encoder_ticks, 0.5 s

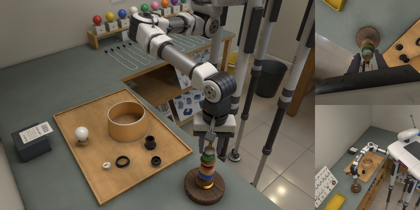R joints -31 103 -97 91 -77 82 44, 367 538 199, -1 0 -100, 97 -23 -1, 41. Torso joints 664. Base. Camera 580 1016 762, -10 -78 -61, -99 14 -3
1693,3220,941,3089,1173,2983,2549,41,664,0,0,2048

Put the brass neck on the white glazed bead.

1841,3256,979,3284,1187,2969,2597,41,664,0,0,2048
